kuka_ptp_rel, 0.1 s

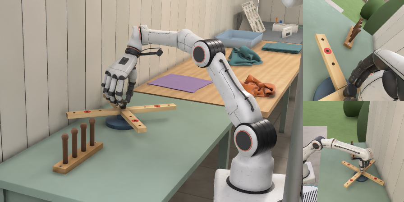R joints 43 39 57 -4 117 -148, 588 -328 906, 2 0 -100, 42 91 1, 37, tips 22 37 177, 30 95 178, 6 95 178, -18 96 172, -39 99 155. Torso joints 326. Camera 226 1677 1548, 11 -95 -30, -99 -13 4

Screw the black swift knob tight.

; hold
